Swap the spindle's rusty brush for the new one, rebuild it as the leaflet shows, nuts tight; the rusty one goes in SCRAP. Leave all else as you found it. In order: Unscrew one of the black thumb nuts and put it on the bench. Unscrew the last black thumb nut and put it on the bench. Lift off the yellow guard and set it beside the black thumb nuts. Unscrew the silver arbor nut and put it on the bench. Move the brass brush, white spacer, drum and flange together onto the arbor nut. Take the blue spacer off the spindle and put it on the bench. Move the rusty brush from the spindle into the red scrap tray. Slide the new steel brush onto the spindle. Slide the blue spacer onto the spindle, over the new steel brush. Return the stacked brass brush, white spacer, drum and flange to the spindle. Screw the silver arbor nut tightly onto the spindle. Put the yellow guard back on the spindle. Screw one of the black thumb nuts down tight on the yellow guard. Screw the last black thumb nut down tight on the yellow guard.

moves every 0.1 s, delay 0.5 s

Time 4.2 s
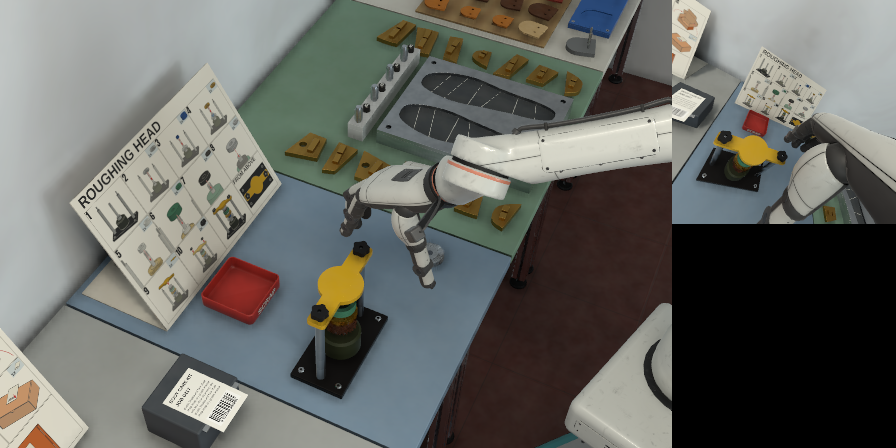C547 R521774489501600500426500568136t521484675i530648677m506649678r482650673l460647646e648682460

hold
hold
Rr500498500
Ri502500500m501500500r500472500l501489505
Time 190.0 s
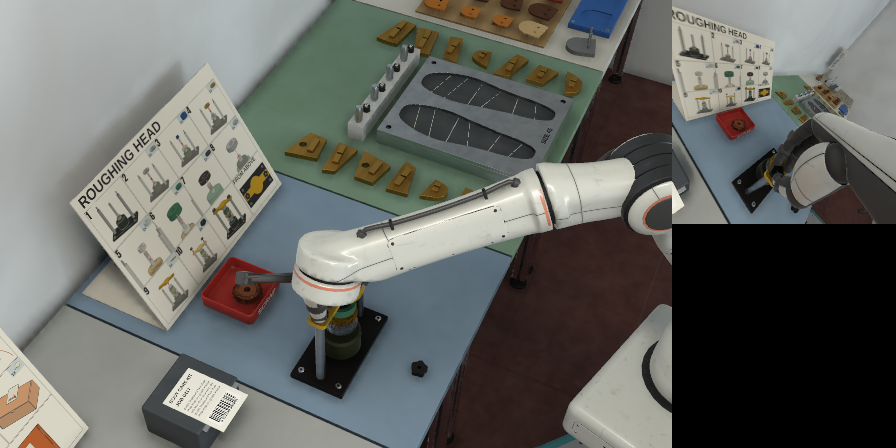C547 R496784470498600501516499599005t522556674i533581676m509583676r486561579l469560572e599697452

Rt509500500i500505501m500500499r500497504l500500503
R501506499498503499500t509486503i501514503m500509501r500499507l501498506
Rt508480504i501517503m501512502r500498508l501496510
R501506500t508478505i501516503m500511502l501498505
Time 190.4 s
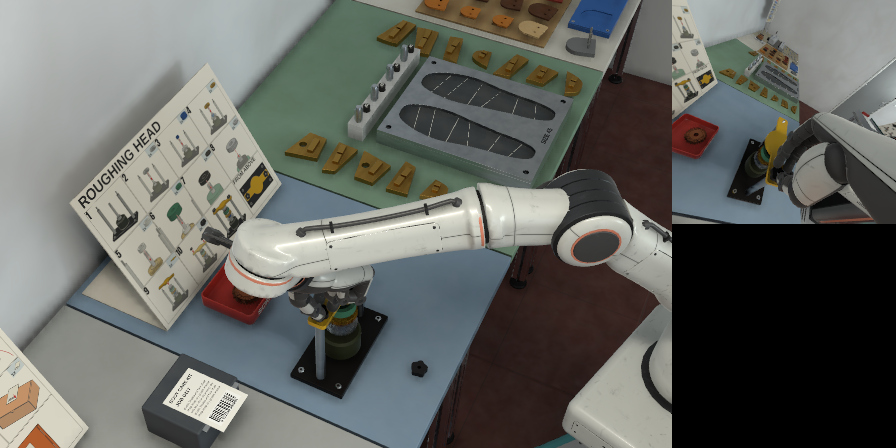C547 R495784470499600503566498575004t514557673i533579675m509584676r486561579l469560572e582712452

Rt508476505i500506501m500505501l500500502
Rt506483502i500501500r500500503l500500503
Rt500499500l500500502
Rt498505500r500500503l500500502
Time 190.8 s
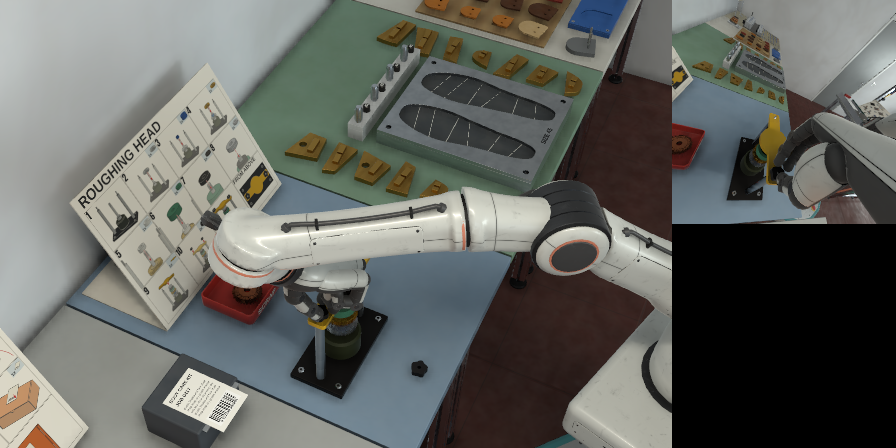C547 R495784470500600502576499565011t516555672i533587677m509589676r486559585l469558577e576719454

R503499498r500500502l501499501
Rr500499502l501499501
Rt499502499r500499502l501499501
hold
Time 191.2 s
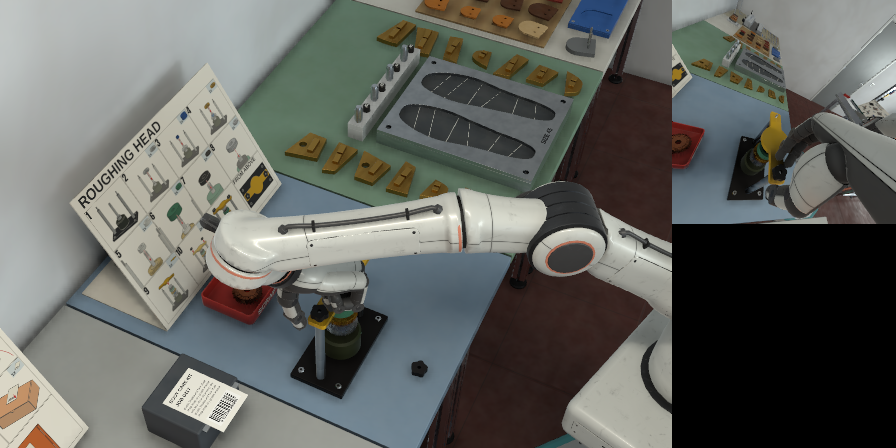C547 R495786471501600501576499564045t524530677i534597678m509596678r486558590l469556582e576720454

hold
R502494500500497500500
R502489500500494500500
R502485500500488500500
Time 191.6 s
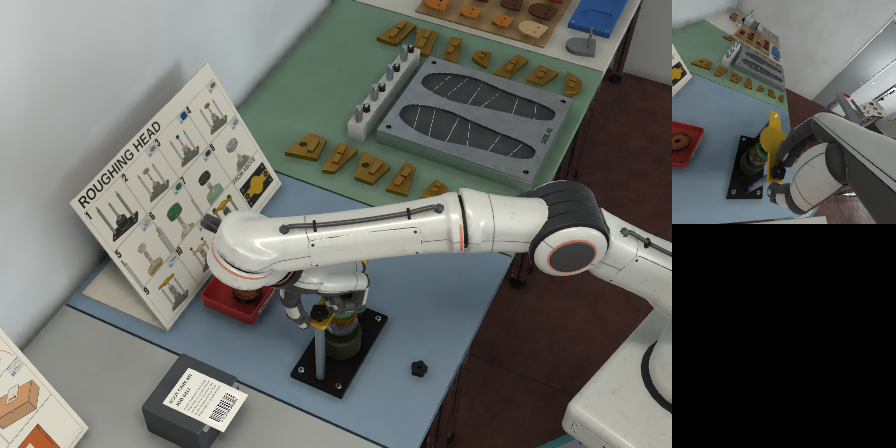C547 R495786470501600501576499564038t522537677i534597678m509596678r486557593l470555584e576719454

R503483500500480500500t500502500i500498500m500498500
R508480500500473500500t500505499m500497499r500500499
R514480501500468501500t500501500m500498500r499500500
R520483502500466501500t500505499i499497499m500497499r500500499l500500499
R523488502501466501500t501512497i499493498m500494498r500500496l501501497
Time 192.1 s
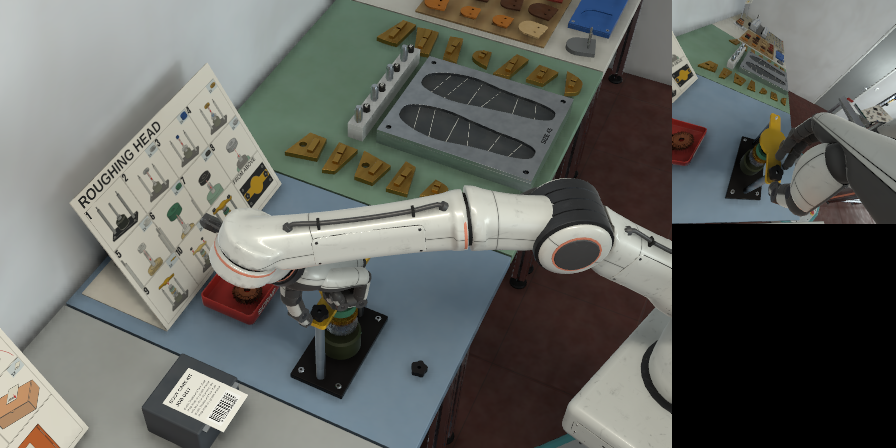C547 R495783470501600501572499569038t521537676i534597678m509596678r486557594l470555584e577718453

R525492502501465501500t500501500i500499500m500499500r500500501l501500500
R527494502500464501500t500495501i501502501m500503501
R528495503500464501500t499491502l500500502
R530496503500462501500l500500501
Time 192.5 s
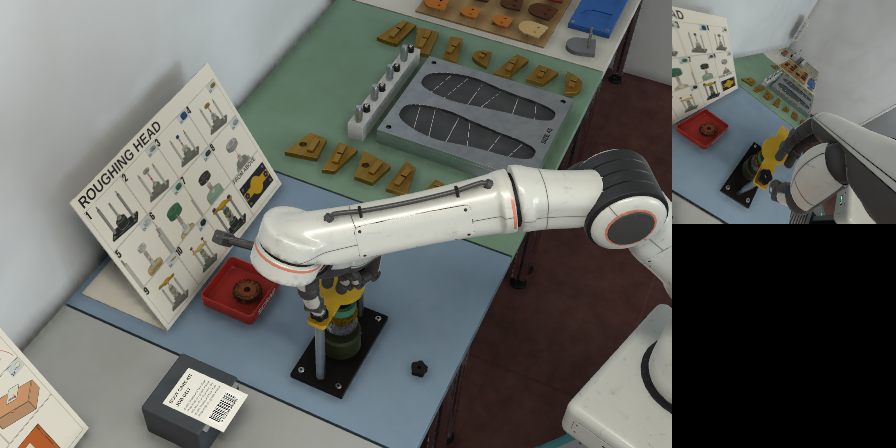C547 R499776470501600500536500593033t521540676i534595678m509594678r486557593l470555584e590704452

R532497503500461501500i500501500
R533498504500461501500
R531498504500462501500
R528499504500465500500
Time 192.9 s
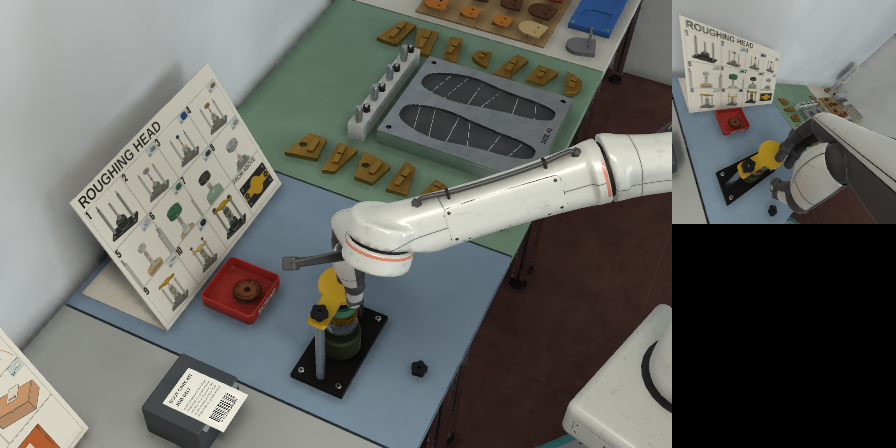C547 R509773471501600500484500599030t522541676i534593678m509593678r486557594l470555584e616688455

R525500504500470500500
R521501503499474501500
R518503503499477501500
R515505503499479500500
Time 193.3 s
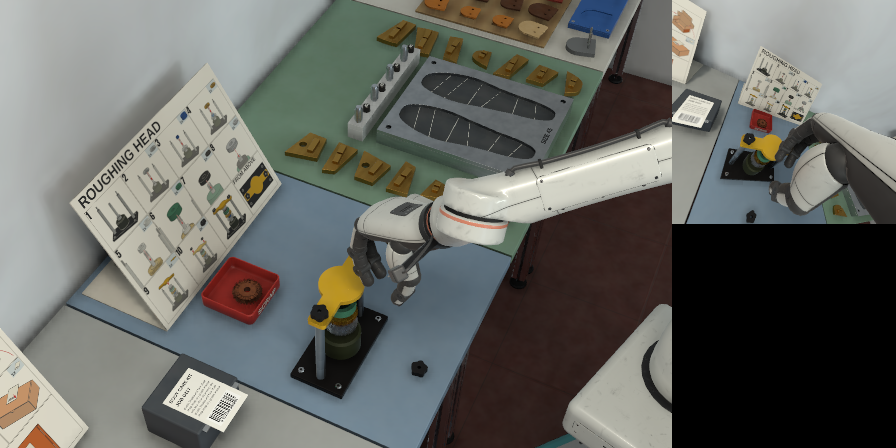C547 R522773472501600500431500572034t521539676i534594678m509594678r486557594l470555585e645682460

R512509503499481500500
R510512503499482500500
R509516502499483500500
R508520502499484500500
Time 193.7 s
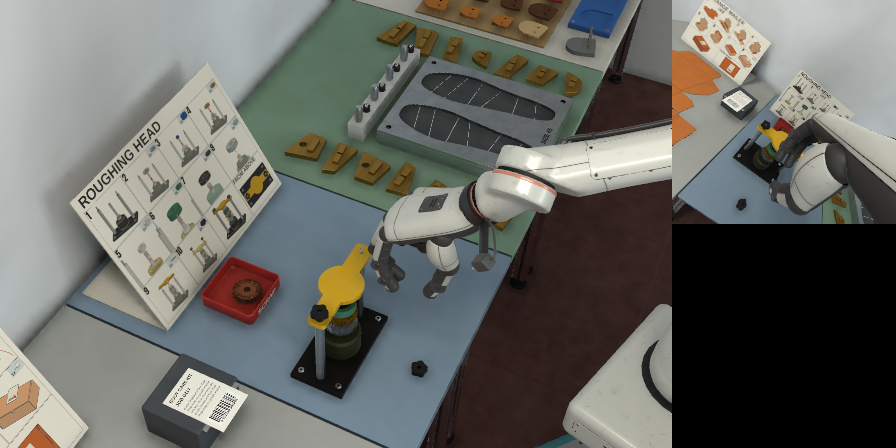C547 R532773473500600501406500535034t521539676i534594678m509594678r486557594l470555585e663684459

R505526502499484500500
R503531502499484500500
R502537501499484500500
R501540501499484501500
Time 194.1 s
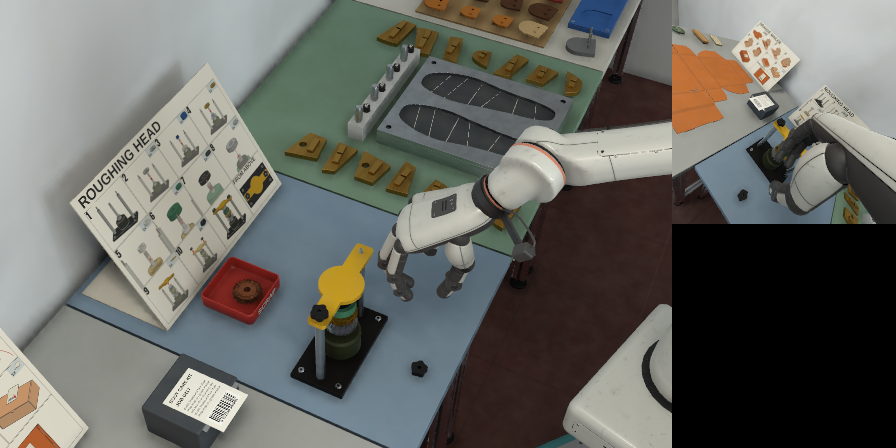C547 R537778474500600501400500507034t521539676i534594678m509594678r486557594l470555585e667684456

R501544501499483501500
R501546501500482500500
R501549501500481500500
R500548501499482501500
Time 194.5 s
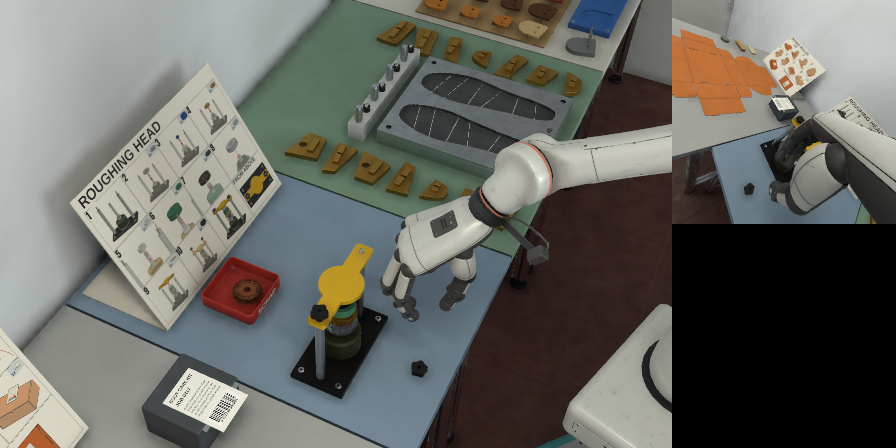C547 R539790475501600501402501482034t521539676i534594678m509594678r486557594l470555585e661683456

R500536501499486501500
R501522500500491500500
R502510500500496500500
hold
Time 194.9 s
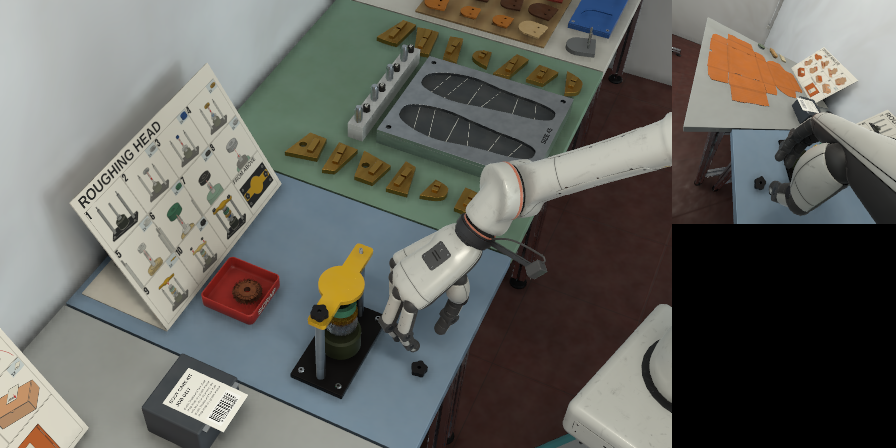C547 R539810475501600501410502456034t521539676i534594678m509594678r486557594l470555585e645682461

hold
hold
hold
hold
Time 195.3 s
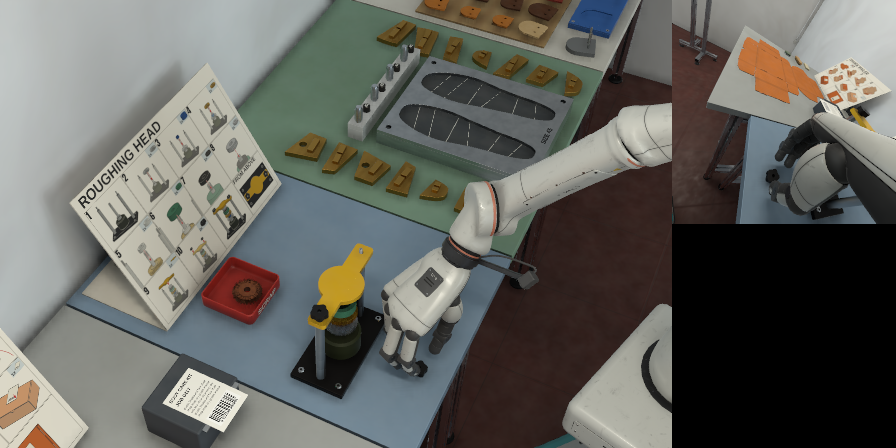C547 R539824475501600501420502440034t521539676i534594678m509594678r486557594l470555585e628685469

R500500501
hold
R500499501
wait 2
R501505501
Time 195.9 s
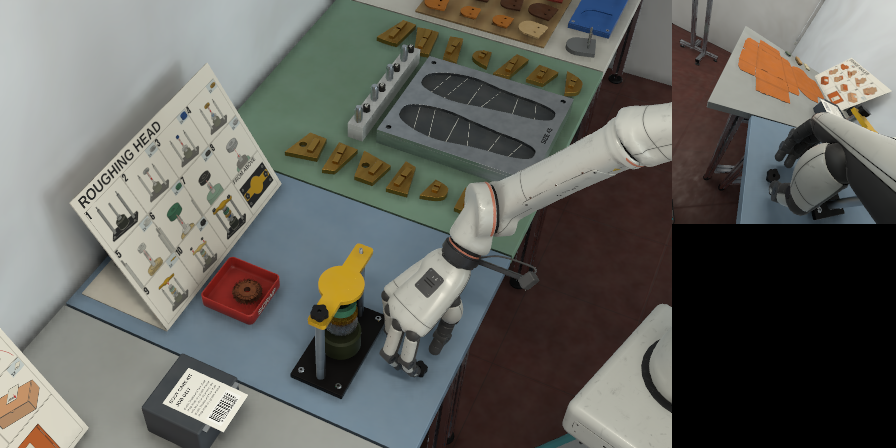C547 R539824475501600500420501440034t521539676i534594678m509594678r486557594l470555585e628685469

R501511501500501500500
R501514500
R501514500
R501512500
R501507500500500501500t500502500i500498500m500498500
